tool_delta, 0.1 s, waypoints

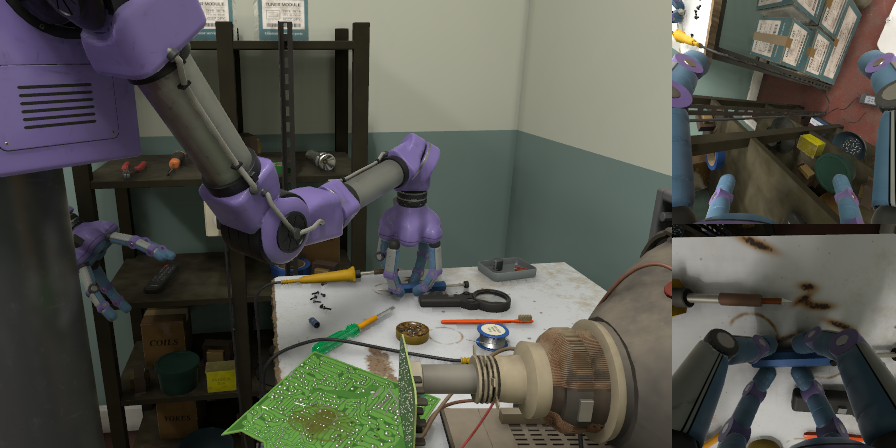R 149 463 1057, -1 100 6, 78 4 -62, 30, tips 0 -24 179, 26 0 179, 0 26 179, -27 0 179. L -436 489 1126, 77 64 -8, -30 24 -92, 195, tips 0 110 179, 110 0 179, 0 -110 179, -110 0 179. Camera 1233, 0 30 95, 100 0 0

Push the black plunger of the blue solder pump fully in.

R500499503501501500489t500508495i488500493m500489493r511499494 L500500500
